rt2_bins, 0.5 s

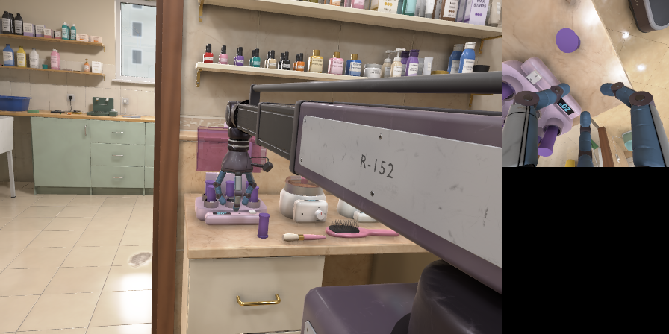R 96 -794 94, 0 0 -100, 89 46 0, 54, tips 0 -35 147, 30 17 147, -30 17 147. Camera 262 137 387, -21 -96 -20, -98 20 7

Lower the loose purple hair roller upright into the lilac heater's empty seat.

0 95 137 128 128 128 128 158 128 128 128 128 128 128 128 128 128
